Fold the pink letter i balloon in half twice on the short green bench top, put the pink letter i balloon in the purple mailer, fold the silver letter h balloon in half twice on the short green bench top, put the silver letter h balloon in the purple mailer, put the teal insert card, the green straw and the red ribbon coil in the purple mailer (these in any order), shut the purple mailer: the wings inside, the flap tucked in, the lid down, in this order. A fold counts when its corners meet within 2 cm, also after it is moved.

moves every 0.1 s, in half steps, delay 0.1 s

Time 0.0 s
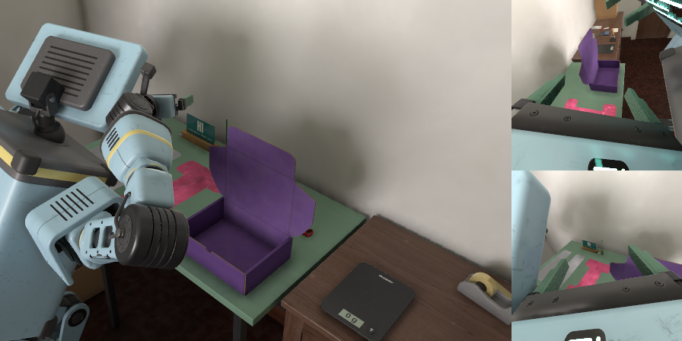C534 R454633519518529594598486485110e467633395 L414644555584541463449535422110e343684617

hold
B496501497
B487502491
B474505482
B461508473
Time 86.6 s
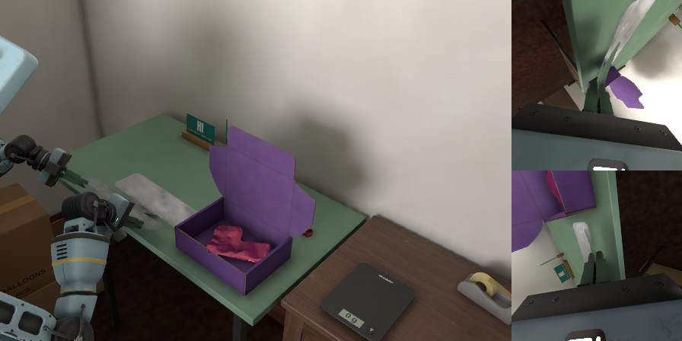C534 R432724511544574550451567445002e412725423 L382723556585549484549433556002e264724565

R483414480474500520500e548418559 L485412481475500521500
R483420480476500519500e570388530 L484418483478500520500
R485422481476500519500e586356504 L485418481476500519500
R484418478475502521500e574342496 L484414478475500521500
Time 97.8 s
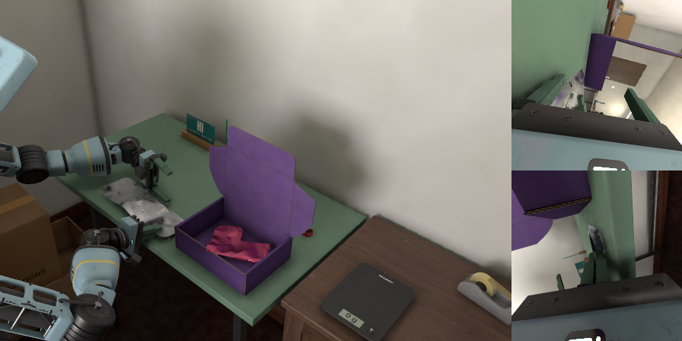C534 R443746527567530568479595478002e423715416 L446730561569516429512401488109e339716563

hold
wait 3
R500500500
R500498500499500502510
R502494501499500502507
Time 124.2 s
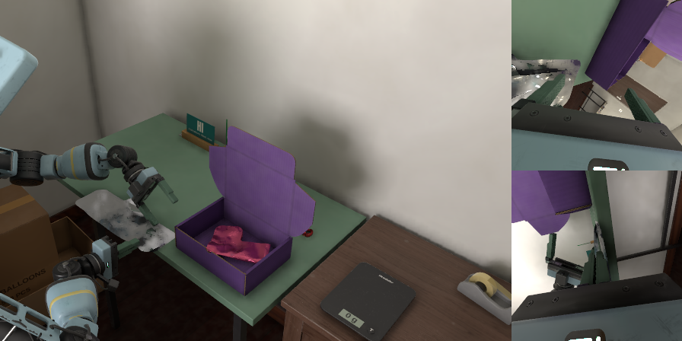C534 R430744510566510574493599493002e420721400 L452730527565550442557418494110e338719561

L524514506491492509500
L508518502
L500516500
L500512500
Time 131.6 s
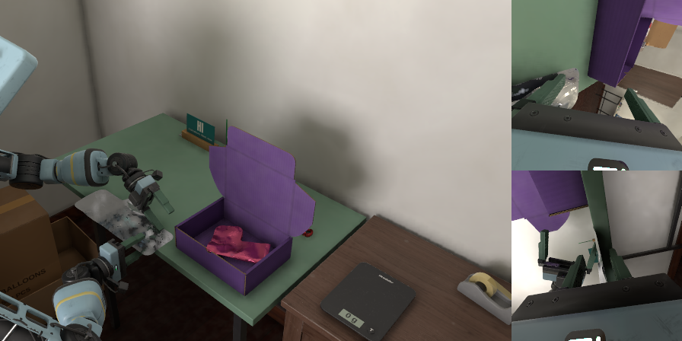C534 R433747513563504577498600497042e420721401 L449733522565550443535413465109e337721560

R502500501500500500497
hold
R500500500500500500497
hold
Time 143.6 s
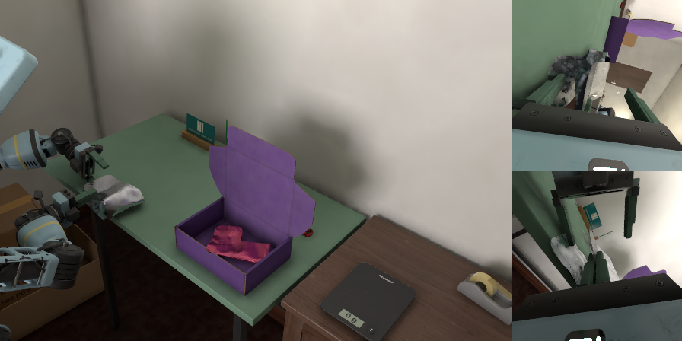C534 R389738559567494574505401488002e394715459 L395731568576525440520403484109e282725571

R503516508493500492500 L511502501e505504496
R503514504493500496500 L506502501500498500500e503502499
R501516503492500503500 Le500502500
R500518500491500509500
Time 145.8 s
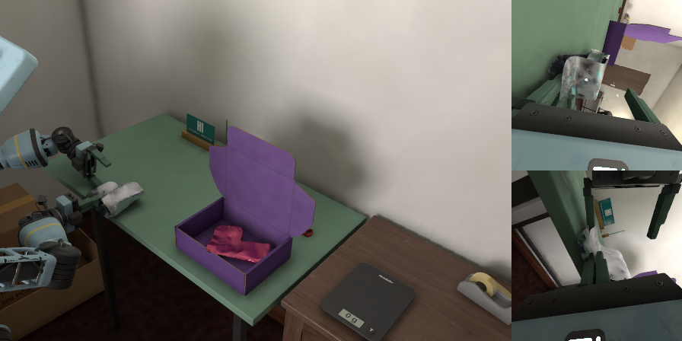C534 R389745560566506575509400500002e393716459 L392730572576525440520403485110e280724572

L467462541499506497500
L491434531499506497500
L515418515496506498500
L545426492496508498500
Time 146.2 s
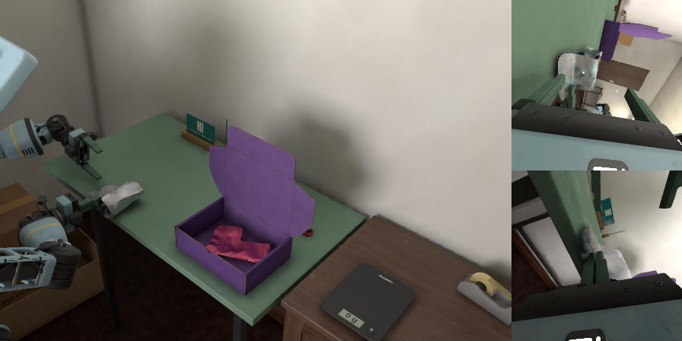C534 R389745560567506574509400500002e393716459 L389717579573523436517403485110e282718577

L569452468497508496500e572500508
L582476455497506496500e579512496
L585492445496506498500e580514490
L586498443496506498500
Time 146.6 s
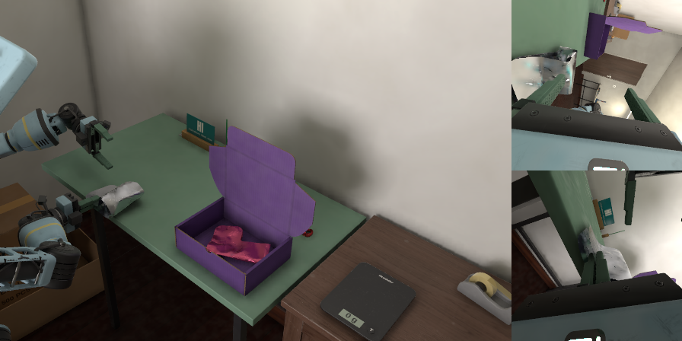C534 R389745560567506574509400500002e393716459 L403710571570520432515402486110e298719577

L586498443499506497500
L583498444499506497500
L582502446497506496500
L570516453
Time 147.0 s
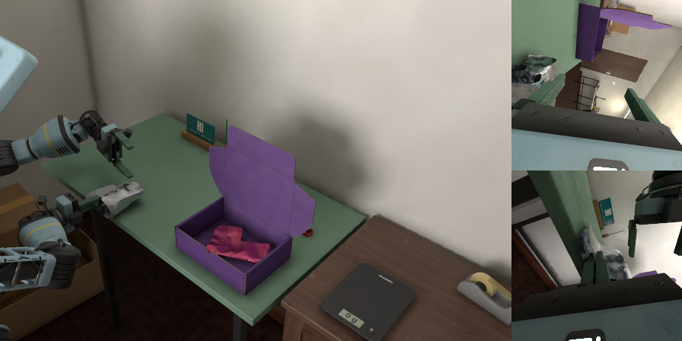C534 R389745560567506574509400500002e393716459 L421709558567518428512402487110e316720573

L552534464498502499500
L530544482
L514548491
L507546495
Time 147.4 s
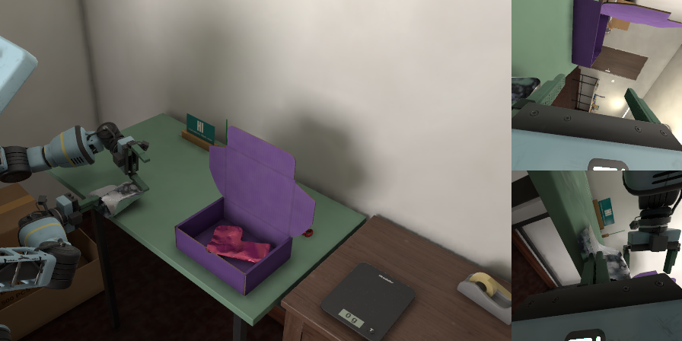C534 R389745560567506574509400500002e393716459 L432717551566517426511401487110e322722568

L508544493
L507542495
L504540497
L501534498
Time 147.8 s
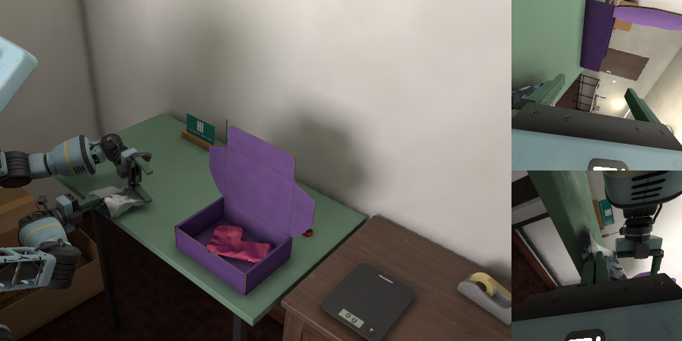C534 R389745560566506574509400500002e393716459 L433726550566517426511401487110e323725566

L501528498
L502520501
L501512503
L499506502
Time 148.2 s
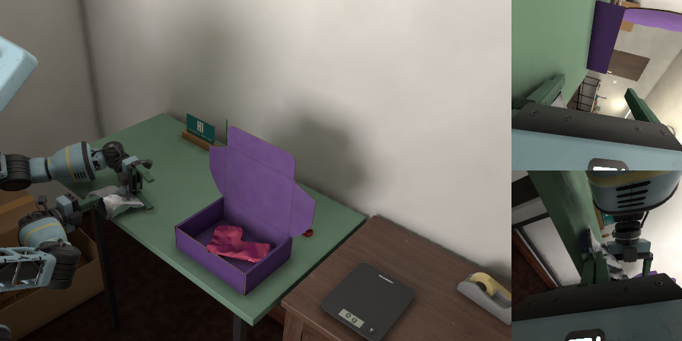C534 R389745560566506574509400500002e393716459 L433731550566517426511401487110e324725564

hold
hold
L500492500
L500478500
L501458503
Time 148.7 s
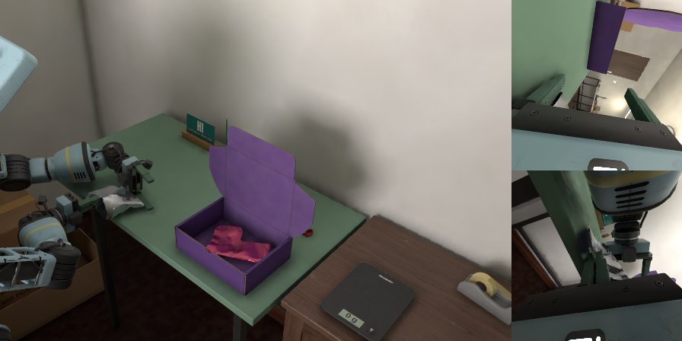C534 R389745560567506574509400500002e393716459 L433730549566517426511401488110e323725565

L499446502e501490512
L493442496e496492512
L487446491e488494514
L480462490e483498511
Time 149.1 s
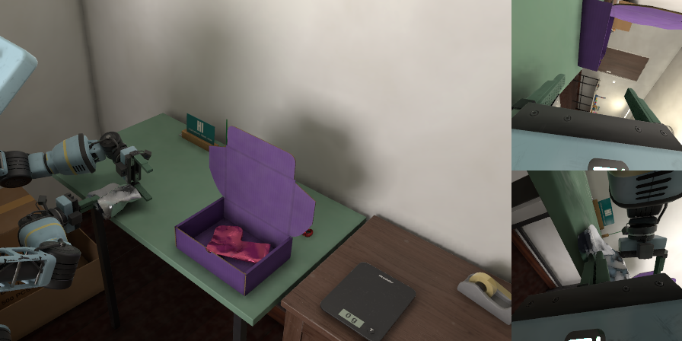C534 R389745560566506574509400500002e393716459 L432718549566517427511401487110e322723568

L480478490
L489490494
hold
hold
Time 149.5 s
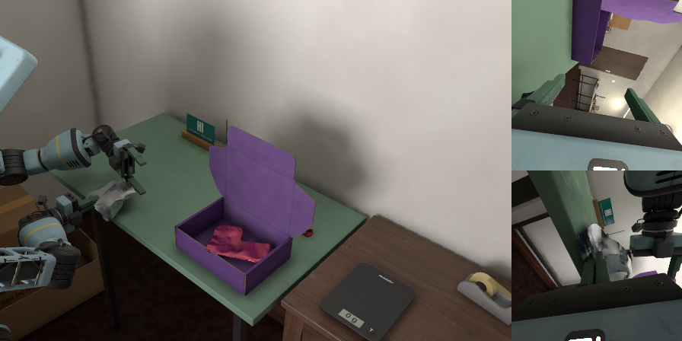C534 R389745560567506574509400500002e393716459 L429714547566517427511401487110e319723569

hold
hold
L502502501
L504502502
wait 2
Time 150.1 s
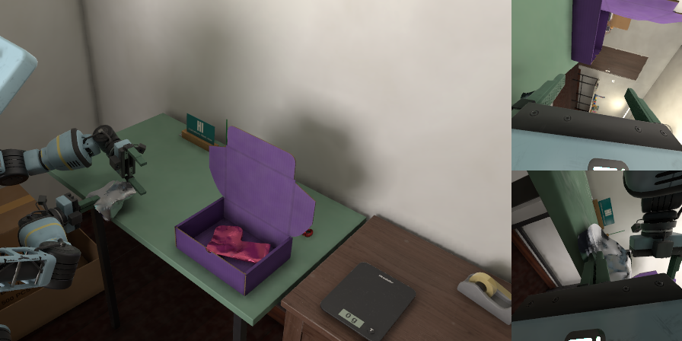C534 R389745560567506574509400500002e393716459 L429714547566517426511401487110e320723569

hold
L492496494500504500500
L485496485500506500500
L482508482500506500500
L485524481500506500500
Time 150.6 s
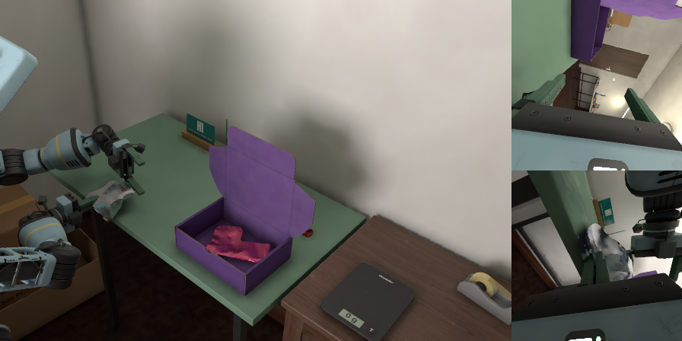C534 R389745560567506574509400500002e393716459 L426714545563517424511401487110e318724569

L494540486
L502550492
L506550497
L508546497
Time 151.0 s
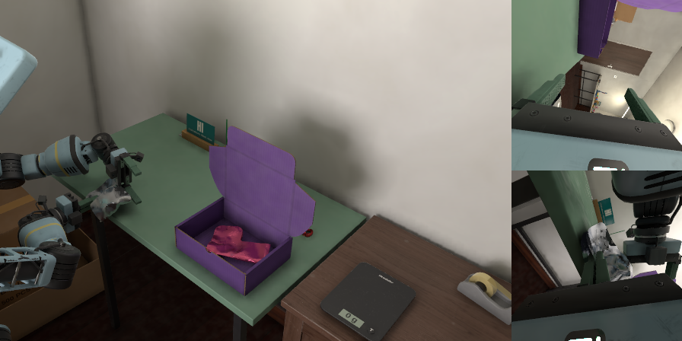C534 R389745560567506574509400500002e393716459 L426723542562517423510401487110e318727566

L506540497
L506536497
L503526499499500502500
L502516501
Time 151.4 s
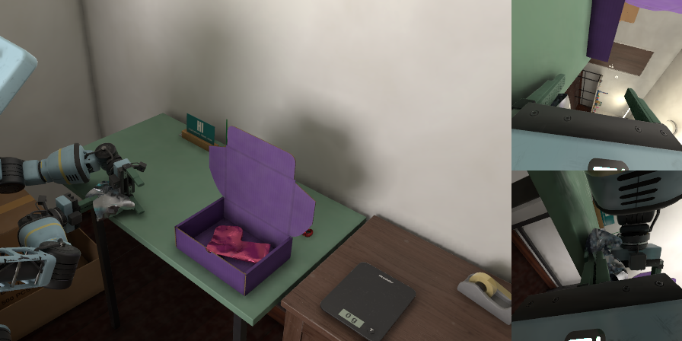C534 R389745560566506574509400500002e393716459 L427730542562517423510401486110e319728564

hold
hold
L503498504504498505500
L505490507511498508500
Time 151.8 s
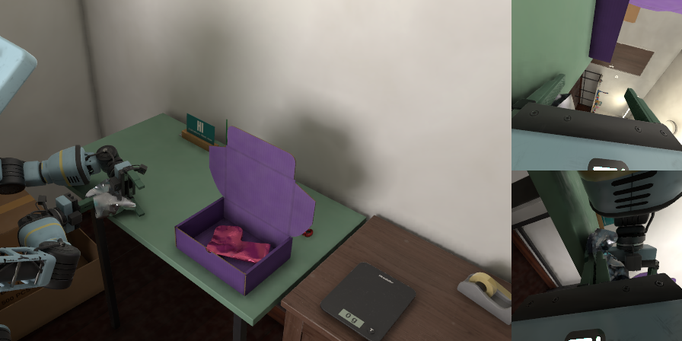C534 R389745560566506574509400500002e393716459 L428731542561517423511402487109e319728564

L509476514516496513500
L510466514519496519500
L510460514525496522500
L510458516526496523500
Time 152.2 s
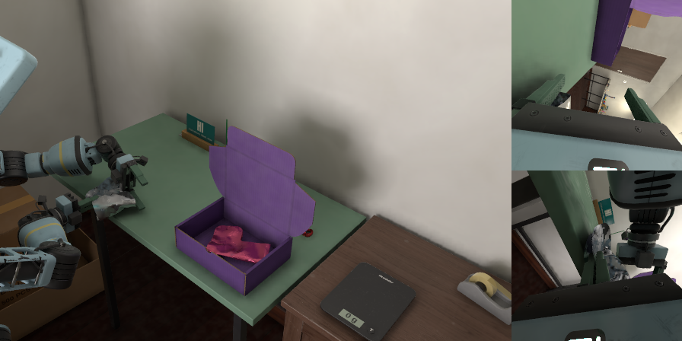C534 R389745560566506575509400500002e393716459 L429725544560535428523406474110e321720571

L509458518525496522500
L507458517525496522500
L501460516525496522500
L497462514523496521500
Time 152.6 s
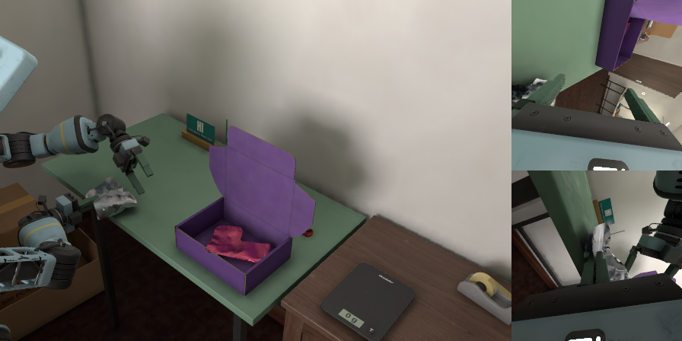C534 R389745560566506575509400500002e393716459 L430715548554560441541420456110e327708578

L496470512519496516500
L497478510512496511500
L497492505506498505500
L498498504
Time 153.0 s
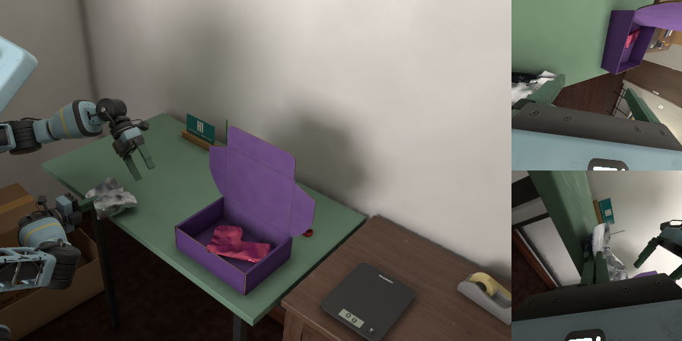C534 R389745560566506575509400500002e393716459 L430710550549571449549429449110e330701580

hold
hold
hold
L496506507504500505500
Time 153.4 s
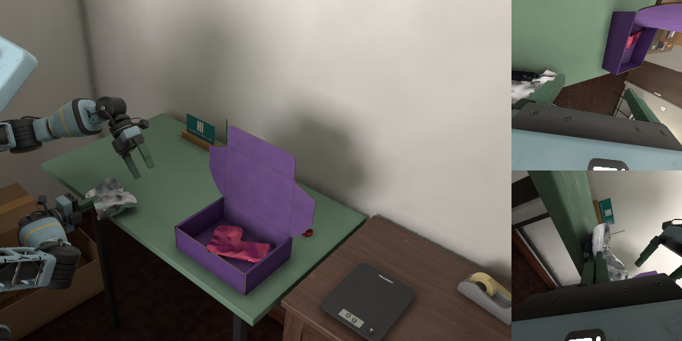C534 R389745560566506575509400500002e393716459 L429711550549571449549430449110e330701580

L489512517510498512500
L483520527518496518500
L479526536522496523500
L473528542525496526500
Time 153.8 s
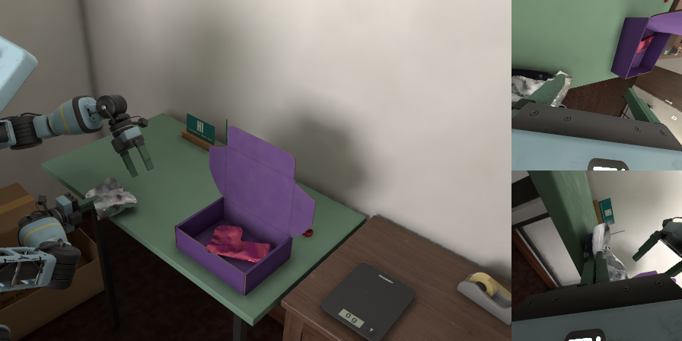C534 R389745560566506575509400500002e393716459 L425715557539584461560445441110e331697581

L472528544524494528500
L472528544525494526500
L474526541525494526500
L481518533520496522500
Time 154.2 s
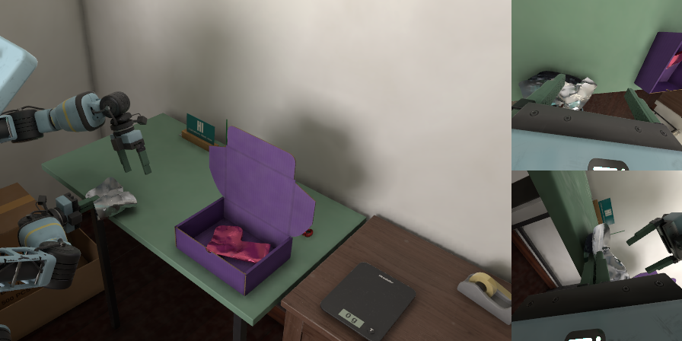C534 R389745560566506575509400500002e393716459 L420720565524594478570467437110e332692582

L486512522513498514500
L492506511
L497502505501500503500
hold
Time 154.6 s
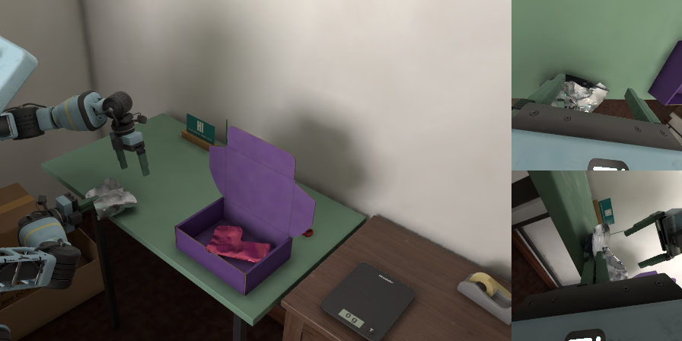C534 R389745560566506575509400500002e393716459 L418722568518597484573475436110e333691582

hold
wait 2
L501502498
hold
hold
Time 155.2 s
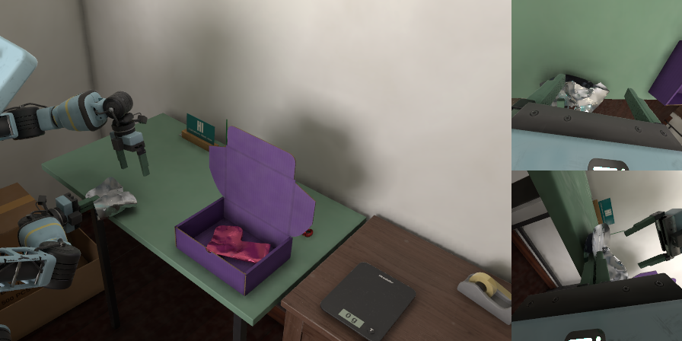C534 R389745560566506575509400500002e393716459 L418722568518597483573475436110e333691582

hold
L503498490496502495500
L504494479489504490500
L504490466483506485500
L506484458479508480500
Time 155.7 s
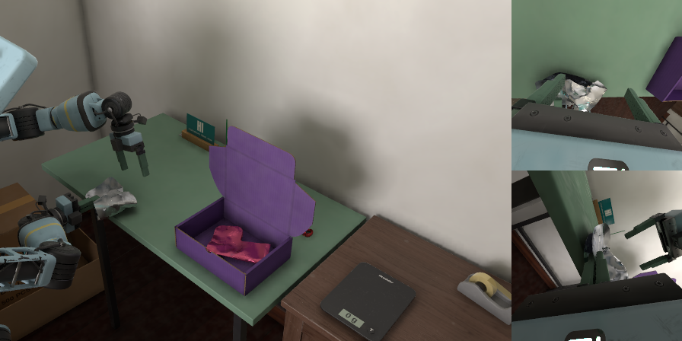C534 R389745560566506575509400500002e393716459 L418721565523595478570468436110e331693583

L507480452474510477500
L506480449472510476500
L506480449474510477500e481536493
L506480449474510475500
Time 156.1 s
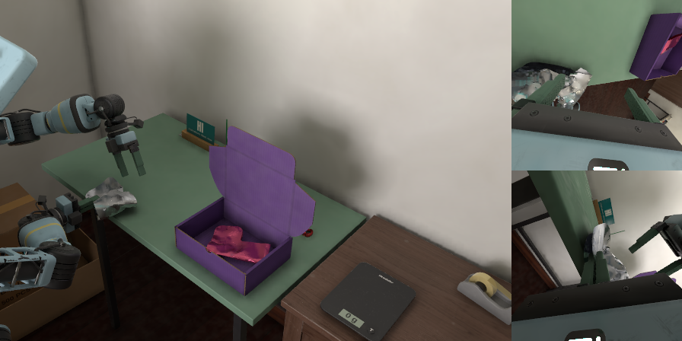C534 R389745560566506575509400500002e393716459 L420716554536584458558445440110e327699582

L506480449474510475500
L505478451474510477500
L505478451472510476500
L503480452472510476500
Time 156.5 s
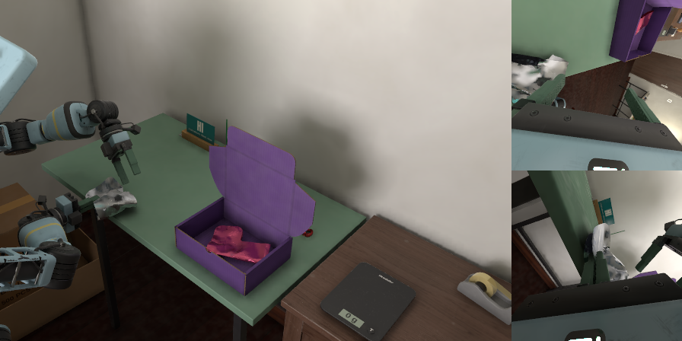C534 R389745560566506575509400500002e393716459 L421711542545566440542425448110e324707580

L497488458474510477500
L493496465473510479500
L490504472470512480500
L486510479472512481500
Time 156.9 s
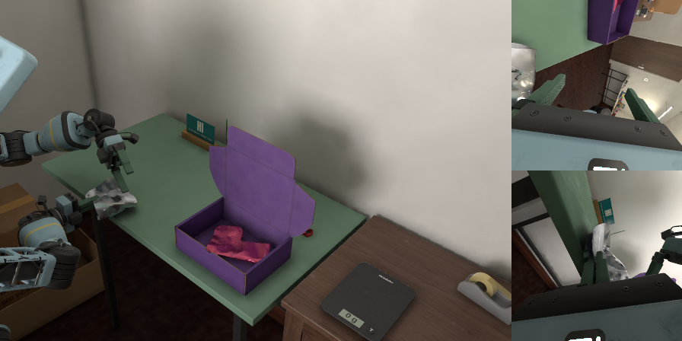C534 R389745560566506575509400500002e393716459 L420709533549544425524410464110e320716575

L485518485473510483500
L486524488478508486500
L493536492486506493500
L500546496
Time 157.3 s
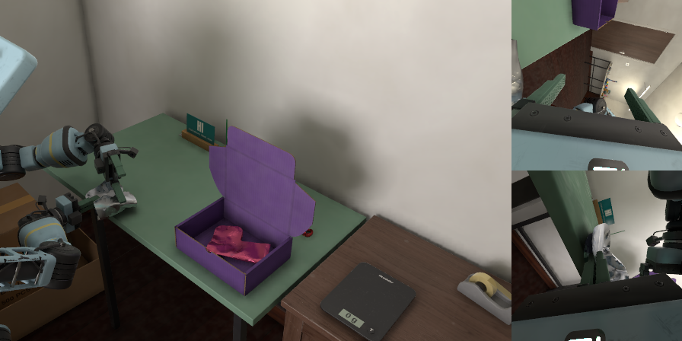C534 R389745560566506575509400500002e393716459 L417713530547523415511403480110e316724570

L504550497
L504548500
L508542506498500499500
L512536511
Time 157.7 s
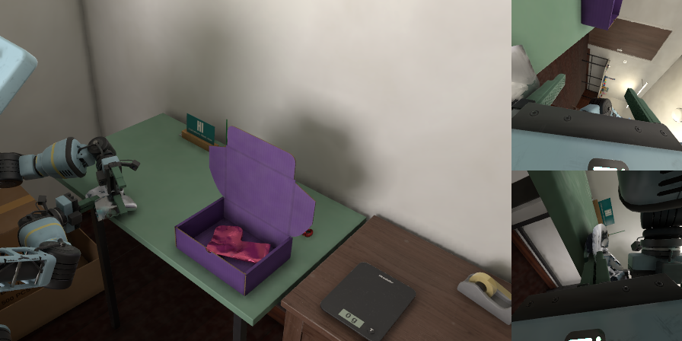C534 R389745560566506575509400500002e393716459 L418724530547521414510402481109e316727567

L513532514496500498500
L513528514
L508524511498500499500
L503518506
